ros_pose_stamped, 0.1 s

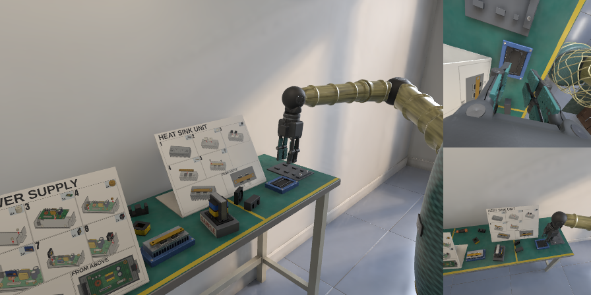R 597 -369 130, 4 8 -100, -91 42 0, 35. Base. Camera 359 738 566, 40 -85 -33, -91 -42 -2
pose: {position: {x: 0.5975, y: -0.3687, z: 0.1305}, orientation: {x: -0.538, y: 0.842, z: 0.022, w: 0.039}}
gripper: {position: 0.0354}
base: {forward: 0.0000, left: 0.0000, turn_left: 0.000}

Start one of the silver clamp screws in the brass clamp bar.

pose: {position: {x: 0.5750, y: -0.4243, z: 0.1170}, orientation: {x: -0.539, y: 0.842, z: 0.012, w: 0.020}}
